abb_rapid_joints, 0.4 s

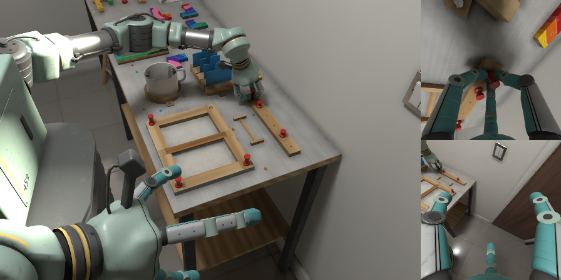R joints 69 69 -14 144 -125 103 -67, 405 -254 395, 79 39 -48, 36 -92 -16, 142, tips 0 -82 147, 71 41 147, -71 41 147. L joints 74 44 -76 61 -137 81 70, 674 427 34, 35 11 -93, 24 95 21, 13, tips 0 16 147, 14 -8 146, -10 -6 147. Torso joints 347. Base. Camera 378 -488 790, 11 69 -72, 99 -16 1
T_ROB_R: MoveAbsJ [68.5,69.0,-13.7,144.2,-125.0,103.0,-67.1], vmax, fine, tool0;
T_ROB_R: g_MoveTo 142.1;
T_ROB_R: Set_thumb [0.0,-81.8,146.7];
T_ROB_R: Set_index [70.7,40.8,146.7];
T_ROB_R: Set_middle [-70.7,40.8,146.7];
T_ROB_L: MoveAbsJ [73.8,44.0,-76.2,61.2,-137.3,81.3,69.7], vmax, fine, tool0;
T_ROB_L: g_MoveTo 13.4;
T_ROB_L: Set_thumb [0.0,16.2,146.9];
T_ROB_L: Set_index [14.3,-7.8,145.8];
T_ROB_L: Set_middle [-10.1,-5.8,147.0];
Set_torso [347.4];
Set_base [0.0,0.0,0.0];

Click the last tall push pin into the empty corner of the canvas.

T_ROB_R: MoveAbsJ [68.6,69.0,-13.7,144.3,-125.0,103.0,-67.1], vmax, fine, tool0;
T_ROB_L: MoveAbsJ [75.9,44.9,-76.8,62.9,-137.4,83.8,69.3], vmax, fine, tool0;
T_ROB_L: g_MoveTo 0.0;
T_ROB_L: Set_thumb [0.0,8.3,143.6];
T_ROB_L: Set_index [7.0,-3.7,142.6];
T_ROB_L: Set_middle [-2.0,-0.6,141.8];
Set_base [0.0,0.1,0.0];
